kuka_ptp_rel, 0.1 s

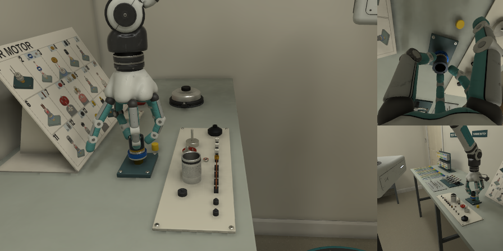R joints -38 61 80 0 38 -125, 548 379 922, 1 1 -100, -95 30 -1, 37, tips 0 -26 146, 91 -29 145, 15 22 146, -16 23 147, -92 -30 144. Torso joints 861. Camera 161 889 1212, 42 -82 -39, -90 -44 -3

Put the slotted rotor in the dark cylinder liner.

PTP_REL {A1 -0.04, A2 -0.47, A3 0.24, A4 0.00, A5 0.23, A6 0.04}
GRIP(39.2)
SET_index({index_x 3.0, index_y -0.8, index_z -2.2})
SET_little({little_x -2.5, little_y -0.8, little_z -1.7})
